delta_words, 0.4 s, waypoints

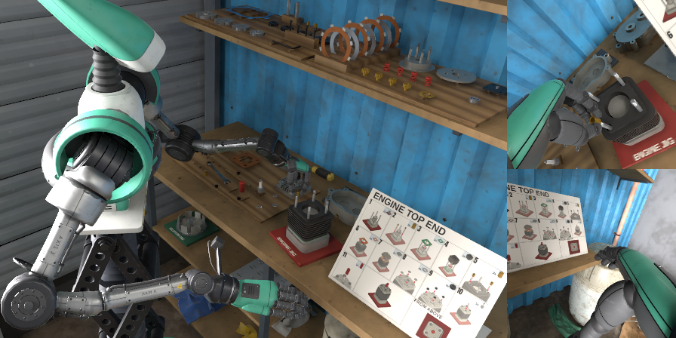R 98 872 824, 47 81 35, 88 -39 -27, 96, tips 15 -21 118, 21 115 119, 4 116 120, -12 116 116, -28 111 97. L 173 841 1254, 3 100 2, -87 4 -50, 3, tips 15 -38 125, 24 -57 125, 6 -55 126, -10 -42 59, -21 -40 53. Base. Camera 1038, 2 52 85, 100 -5 0

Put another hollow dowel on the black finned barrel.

R right 0 close 1t500500500i500500500m500500499r500500500l500502499 L down 3 away 2 close 3t499494498i499503499m500504498r500500500l501500500
